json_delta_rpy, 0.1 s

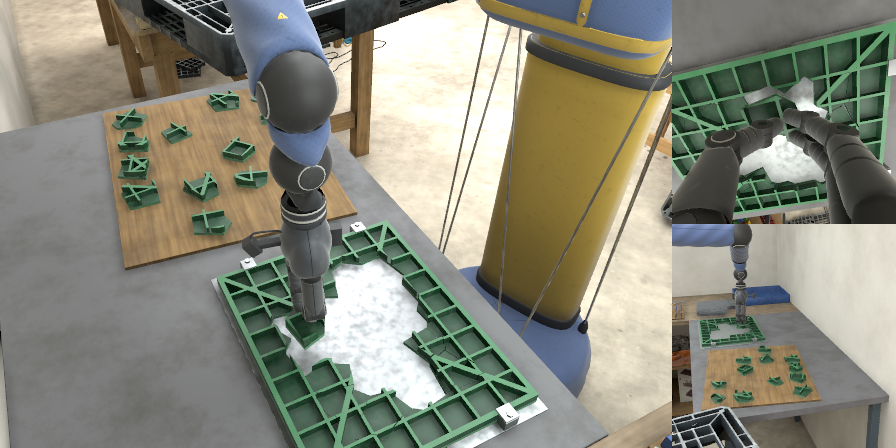R 807 -5 80, -2 1 -100, -59 -81 1, 2, tips 0 -12 176, 15 7 177, -15 17 178. Base. Camera 1216 430 754, -55 -52 -65, -68 73 0

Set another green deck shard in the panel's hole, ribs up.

{"arm": {"position": {"x": 1.6, "y": 1.8, "z": -5.5}, "rotation": {"roll": 0.0, "pitch": 0.0, "yaw": -0.8}, "grip": 0.00}}
